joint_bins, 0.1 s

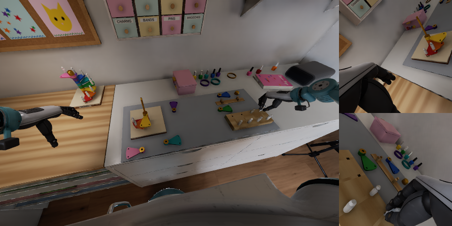R joints 71 88 -91 74 127 -37 -51, 424 -597 63, 0 -1 -100, 96 26 0, 3, tips 15 36 124, 23 51 126, 6 57 126. L joints 66 84 -64 130 71 -55 25, 416 304 171, 0 0 -100, -91 42 0, 96, tips 15 12 123, 21 -106 124, 4 -106 125. Torso joints 338. Base. Head -12 52. Camera 131 -16 537, 60 -13 -79, -21 -98 0

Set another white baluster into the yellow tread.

131 132 132 136 117 124 139 0 128 128 128 128 128 128 128 128 128 128 128 128 128 128 128 128 255 128 128 128 128 128 128 128 128 128 128 128 128 128 128 128
